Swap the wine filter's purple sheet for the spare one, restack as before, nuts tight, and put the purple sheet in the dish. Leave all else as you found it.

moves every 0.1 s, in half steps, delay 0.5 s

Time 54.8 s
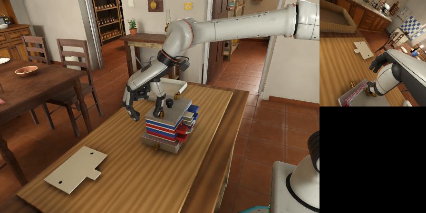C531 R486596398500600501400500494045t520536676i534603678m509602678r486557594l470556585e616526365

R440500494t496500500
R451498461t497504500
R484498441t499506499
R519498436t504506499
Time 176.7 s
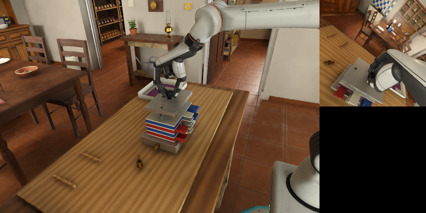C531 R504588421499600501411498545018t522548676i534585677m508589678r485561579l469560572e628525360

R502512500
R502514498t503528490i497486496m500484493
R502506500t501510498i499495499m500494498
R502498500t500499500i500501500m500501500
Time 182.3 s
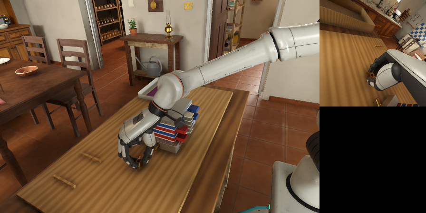C531 R475627377500600500402500480012t522550676i533583677m509583678r486558585l470558577e602528367

R541414554498466498500r500502499
R541420556498464498500m499490496r499502499
R539434554498466498500
R541452554498466498500
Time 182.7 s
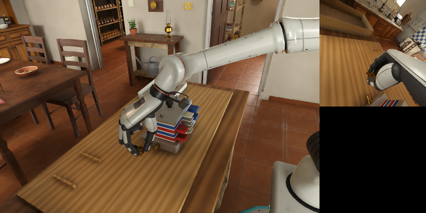C531 R478615381499600500404499472012t522550676i533583678m509583678r486558581l469559573e605528367

R543472556501468496500
R534486547501474496500
R522496531498482498500
R512500516
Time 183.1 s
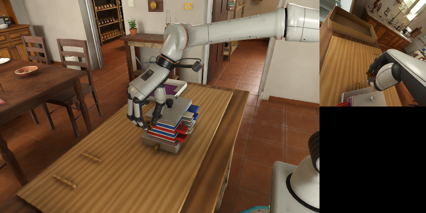C531 R488596394498600500416498445011t522550676i534583677m509583678r486561579l469560572e606528371

hold
hold
R504510501503498496500
R506518501
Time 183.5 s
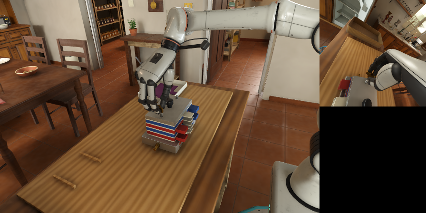C531 R495590403498600500428499430011t522550676i534583677m509583678r485561579l469560572e603529375

R504520501500500498500
R502514500
R502514500
R504512499t499513496i499494498m500492497
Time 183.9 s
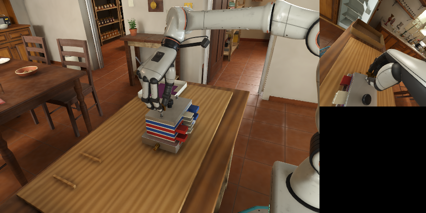C531 R496590405499600500431499427011t522550676i534583677m509583678r485561579l469560572e601530377

R504508499t500504499i499498500m500497499
Rt500499500i500501500m500501500
Rt501499500i500502500
Rt501499500i500503500m500502500
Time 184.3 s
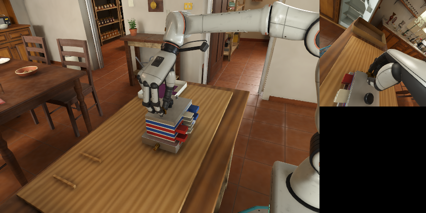C531 R496595406501600500432501427011t522550676i534583677m508583678r485561579l469560572e601530377

Rt501498500i500503500m500502500
Rt500495500i500506500m500507500r500499502l500499502
Rt500489500i500511500m500513499l500500504
Rt499485500i500515500m500515499r500497508l500498505
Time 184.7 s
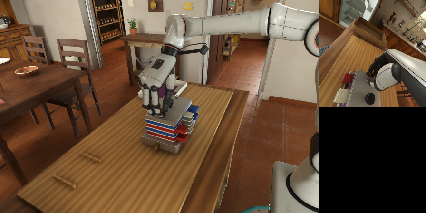C531 R496596405501600500432501427014t521548676i534584677m509584678r485561579l469560572e601530377

Ri500511501m500510500r500498506l502497508
Rl501498505
Rr500500503l500500504
Rr500500503l500500502
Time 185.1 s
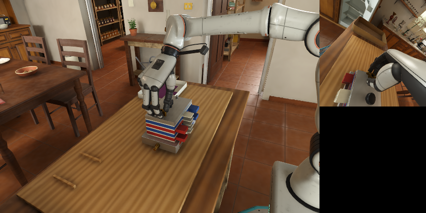C531 R496597405501600500432501427023t522545676i534589677m509590678r485560580l468559573e601530377

Rl501500502
Rr500500503
Rr500500503l501499501
Rr500500503l501499501
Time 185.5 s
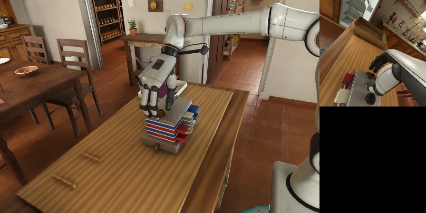C531 R496596405501600500432501427049t521532676i534602678m509602678r486558587l469557581e601530377

Rr500499502l501499501
hold
R502498498r500500501
R504494484500508502500
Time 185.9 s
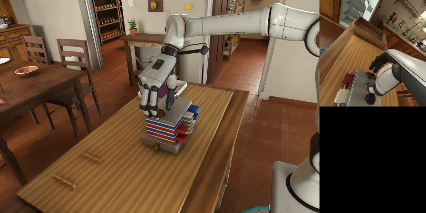C531 R496596405501600500432501427050t521531676i534602678m509602678r486558592l469556583e601530377

R504490468499516504500
R500492460499518504500
R490496458500518502500
R469498461500518500500
R452498469500518500500
R442500496500518502500
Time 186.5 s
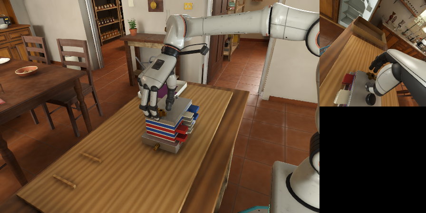C531 R496596403500600500428500430050t521531676i534602678m509602678r486557594l470555584e605528374

R442498526502518502500
R464498554500518502500t499504500
R495500566499518504500
R530500559501518504500t497501500
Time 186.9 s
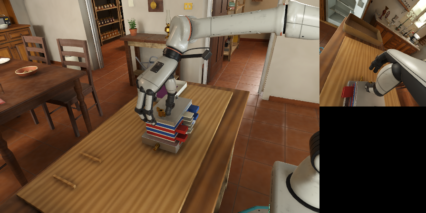C531 R492595395500600500419500441052t521528677i534602678m509602678r486557594l470555584e606528371

R553500540502518502500t496498500
R562498505502518502500t497496500
R552498473500518500500t499494500
R525498449500518498500
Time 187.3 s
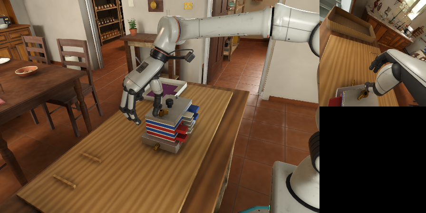C531 R482595399501600500413501451049t524532677i534602678m509602678r486557594l470555584e600530374

R496500443500518498500t503496501
R464500457502518500500
R444498482500516500500t504501501
R443500516500516500500t504504500
